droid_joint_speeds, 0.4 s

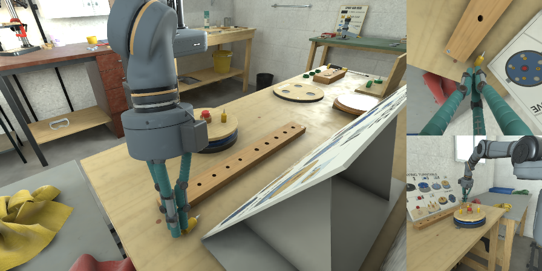R joints 27 5 71 46 -11 55 -38, 704 -370 892, 25 -11 -96, 20 98 -6, 8. Torso joints 817. Base. Camera 911 -472 1213, -66 52 -54, 63 77 -3

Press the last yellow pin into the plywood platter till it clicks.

[0.00, -0.01, -0.07, -0.01, -0.05, 0.12, -0.01, 0.63, 0.000, 0.000, 0.000, 0.000]
